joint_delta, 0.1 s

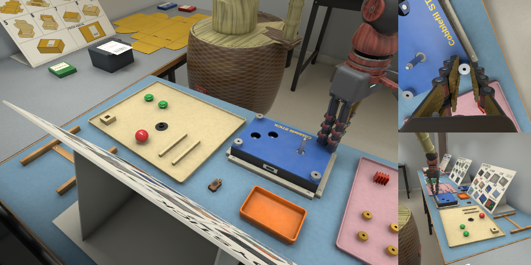R joints -65 15 35 92 0 37 168, 260 501 64, 0 0 -100, -97 23 0, 17. Torso joints 247. Camera 764 599 457, -51 -55 -66, -72 69 -1

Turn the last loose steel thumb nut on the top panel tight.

R500500500500501501502493
